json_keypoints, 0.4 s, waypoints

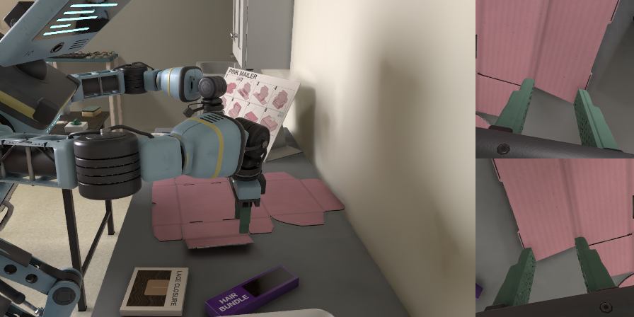R 613 -246 64, -1 12 -99, -1 99 12, 44. L 613 229 65, 0 -11 -99, -1 99 -11, 44. Base. Camera 437 -1087 538, 18 92 -35, 98 -18 2
{"right": {"points": [615.1, -260.1, 183.4, 613.7, -277.6, 60.5, 613.2, -214.3, 68.0]}, "left": {"points": [613.0, 242.4, 184.3, 612.6, 261.1, 61.5, 613.4, 197.1, 68.6]}, "base": [0.0, 0.0, 0.000]}

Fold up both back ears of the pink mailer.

{"right": {"points": [670.5, -216.5, 164.5, 669.3, -233.6, 41.6, 668.8, -170.3, 49.3]}, "left": {"points": [668.3, 200.7, 164.5, 668.3, 219.2, 41.6, 669.1, 155.1, 48.9]}, "base": [-0.1, 0.0, 0.000]}
